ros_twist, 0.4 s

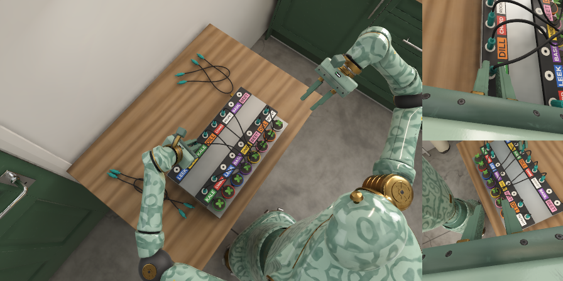R 444 -228 317, 1 71 -71, 100 -2 0, 30. L 603 80 112, 5 -72 -70, -100 -7 1, 12. Base. Camera 364 261 1030, 22 -24 -95, -63 -77 5

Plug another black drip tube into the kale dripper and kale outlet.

right_twist: {linear: {x: 0.000, y: 0.000, z: 0.000}, angular: {x: 0.00, y: 0.00, z: 0.00}}
right_gripper: {position: 0.030}
left_twist: {linear: {x: -0.001, y: -0.003, z: -0.049}, angular: {x: 0.06, y: 0.00, z: 0.00}}
left_gripper: {position: 0.000}
cmd_vel: {linear: {x: 0.000, y: 0.000}, angular: {z: 0.000}}
